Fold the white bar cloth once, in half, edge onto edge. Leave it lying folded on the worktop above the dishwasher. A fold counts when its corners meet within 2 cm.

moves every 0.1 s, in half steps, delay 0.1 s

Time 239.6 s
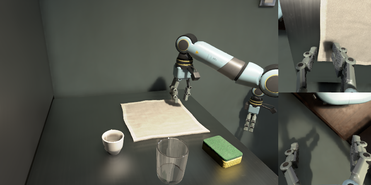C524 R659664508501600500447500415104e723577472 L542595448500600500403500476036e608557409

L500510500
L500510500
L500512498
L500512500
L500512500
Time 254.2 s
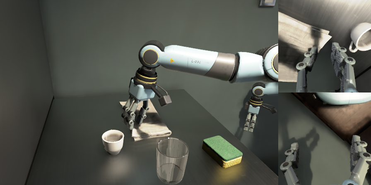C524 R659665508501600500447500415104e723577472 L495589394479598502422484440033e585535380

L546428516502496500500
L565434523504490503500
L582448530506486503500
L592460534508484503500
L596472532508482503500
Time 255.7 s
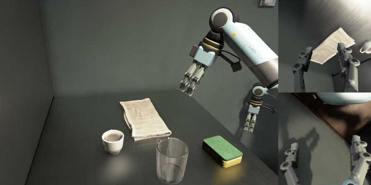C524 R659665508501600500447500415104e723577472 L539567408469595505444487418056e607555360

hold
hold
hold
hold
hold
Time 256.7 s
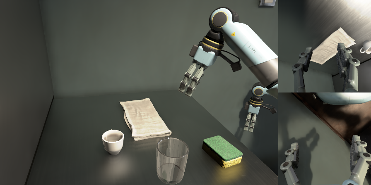C524 R659665508501600500447500415104e723577472 L539567408470595506444487418056e606555360

done
